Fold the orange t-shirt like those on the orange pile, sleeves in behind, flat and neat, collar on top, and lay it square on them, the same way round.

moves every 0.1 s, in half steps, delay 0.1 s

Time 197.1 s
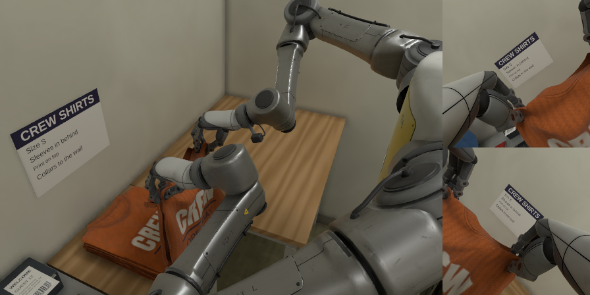C535 R485636441464592515409462515006t516538635i526561637m505560637r488555631e560561502 L465636395464592516584540463000t517457634i526441637m503444636r489449631e478614294

R489524505t506546475 L488524503t506460477
R484524508501498502500t506546476 L484524508t506460477
R478524509t506546476 L478524511t506460477e500500504
R475524512t506546475 L474522511501500502500t506460477e499498503
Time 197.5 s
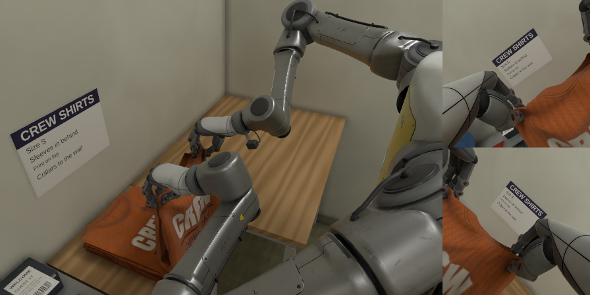C535 R482642443463592515409461515006t516538635i526561637m505560637r488555631e559566502 L461642396464592516584540463000t517457634i526441637m503444636r489449631e479616294

R472520511501500502500t506546475 L472520511t506460477e499500503
R472520511t506546475 L472522511t506460477
R474520511t506546476 L474520511501498502500t506460477
R475520512502500504500t506546476 L474520511t506460477
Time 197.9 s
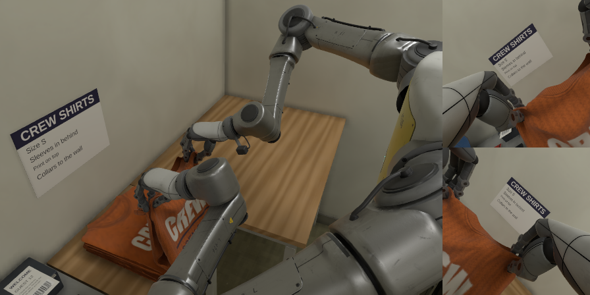C535 R476647445463592516409461515006t516538635i526561637m505560637r488555631e558569501 L455647399463592516584540464000t517457634i526441637m503444636r489449631e479616295

R477520511t506546476e488516493 L477520511502500504500t506460477
R478522511502498504500t506546475 L478520509t506460477
R478520509502498504500t506546475 L479520508502500504500t506460477
R478520511502500504500t506546476m501482491 L478520509504500505500t506460477
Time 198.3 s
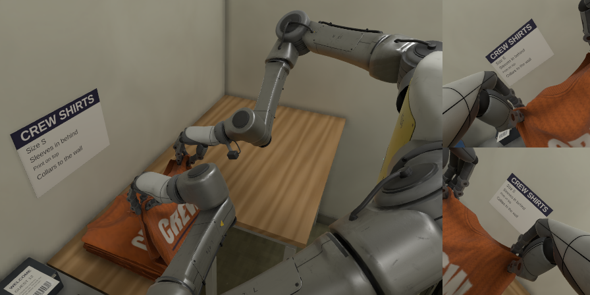C535 R470652448461591516410459514006t516538635i526561637m505560637r488555631e556573500 L449652401461591516583542464000t517457634i526441637m503444636r489449631e480618296

R478520511502500504500t506546476 L478520511t506460477e501504506
R479522508502500504500t507546476 L480520510502500504500t506460477
R480520510502500504500t507547475 L480520510502500504500t506460477
R480518510502498504500t507547475e491522491 L479520508502500504500t506460477
